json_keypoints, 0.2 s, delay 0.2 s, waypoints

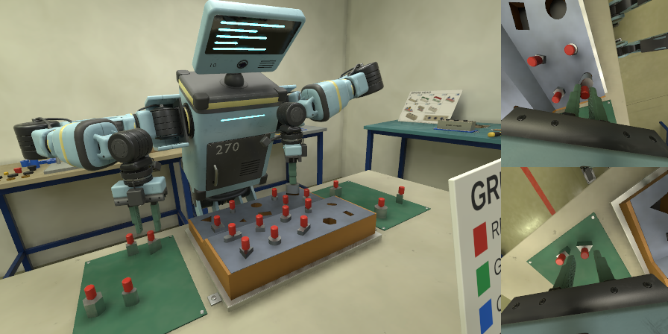R 343 -377 71, 0 0 -100, 36 93 0, 34. L 343 70 94, 0 0 -100, -85 53 0, 15. Base. Camera 965 -391 378, -86 43 -29, 47 88 -7
{"right": {"points": [342.5, -376.6, 191.3, 333.1, -402.2, 71.4, 352.8, -351.6, 71.3]}, "left": {"points": [343.0, 70.2, 214.0, 328.0, 79.7, 94.0, 357.9, 60.9, 94.0]}, "base": [0.0, 0.0, 0.000]}

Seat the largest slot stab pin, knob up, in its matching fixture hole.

{"right": {"points": [342.0, -377.4, 185.9, 333.3, -402.3, 65.7, 352.7, -351.6, 66.0]}, "left": {"points": [341.3, 69.5, 208.2, 329.2, 79.0, 88.2, 355.6, 62.2, 88.3]}, "base": [-0.1, -0.5, 0.000]}
